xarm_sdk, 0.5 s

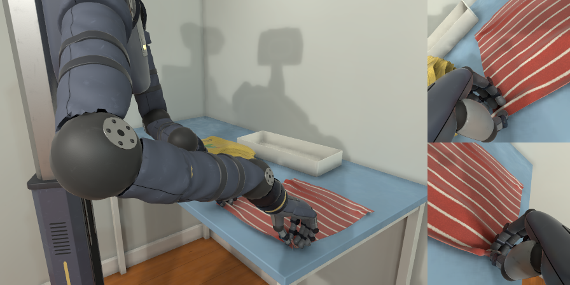R 421 -254 13, 8 4 -100, 89 44 9, 0, tips 16 44 122, 21 57 124, 4 58 124, -12 55 122, -27 57 109. L 311 -59 13, 3 3 -100, -90 -44 -4, 9, tips 16 -41 120, 21 -63 123, 4 -67 124, -13 -68 121, -27 -70 109. Base. Camera 173 -854 442, 13 94 -30, 99 -15 -2
right.set_servo_cartesian([420.8, -253.7, 13.3, 174.6, 0.0, 116.4])
right.set_gripper_position(0)
right.move_thumb(15.6, 43.5, 121.8)
right.move_index(20.6, 56.8, 124.5)
right.move_middle(3.9, 57.9, 123.9)
right.move_ring(-12.2, 54.6, 121.8)
right.move_little(-27.2, 56.9, 109.3)
left.set_servo_cartesian([310.9, -59.1, 13.4, -177.7, 0.6, -63.7])
left.set_gripper_position(81)
left.move_thumb(16.3, -40.7, 120.2)
left.move_index(20.7, -62.8, 123.1)
left.move_middle(3.9, -66.9, 123.9)
left.move_ring(-12.6, -68.2, 121.5)
left.move_little(-27.4, -70.1, 109.4)
base.move(0.0, 0.0, 0.0)

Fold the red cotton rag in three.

right.set_servo_cartesian([419.9, -254.7, 10.3, 173.8, -0.1, 116.4])
right.move_thumb(18.7, 66.5, 110.8)
right.move_index(19.7, 40.7, 118.8)
right.move_middle(4.7, 50.5, 122.1)
right.move_ring(-12.2, 52.8, 121.8)
right.move_little(-27.2, 54.4, 109.3)
left.set_servo_cartesian([315.0, -57.5, 10.8, -176.1, 0.4, -63.7])
left.set_gripper_position(11)
left.move_thumb(16.3, -44.7, 119.2)
left.move_index(20.7, -58.8, 123.1)
left.move_middle(3.9, -61.4, 123.4)
left.move_ring(-12.6, -60.8, 121.5)
left.move_little(-27.7, -62.7, 109.4)
